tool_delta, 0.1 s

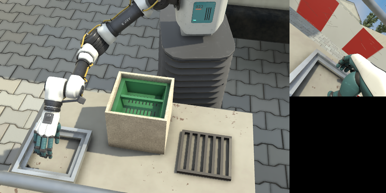R -331 1071 775, -6 97 -24, -16 -25 -95, 67, tips 15 6 124, 21 88 125, 4 88 125, -12 89 121, -27 91 109. Base. Camera 1145, 0 72 70, 100 0 0

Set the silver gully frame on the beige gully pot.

R497498510500501501499t500500500i500500500m500500500r500500500l500500500
